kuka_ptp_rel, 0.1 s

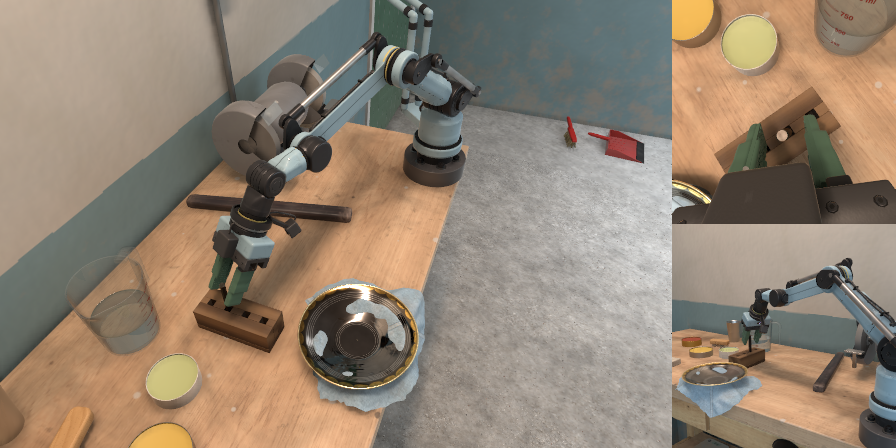R joints -25 56 106 -3 58 6, 603 268 99, 49 18 -85, 34 -94 0, 40. Camera 616 798 713, -28 -67 -68, -92 39 -1

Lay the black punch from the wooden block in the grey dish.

; hold
